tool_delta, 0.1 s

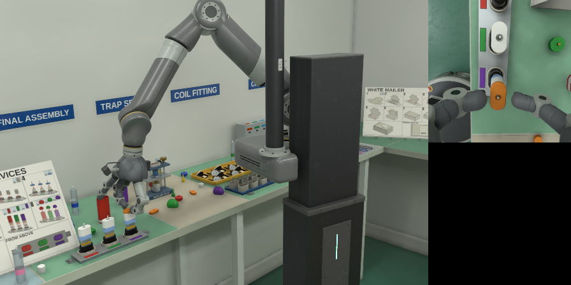R -281 539 1317, -13 99 -5, -68 -6 73, 30, tips 0 -28 157, 30 122 159, 0 25 160, -30 121 160. Base. Camera 1434, -1 24 97, 100 3 0

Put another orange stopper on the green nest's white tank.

R499501483500500497501t500500500i500502499m500501500r500503497 B500500500
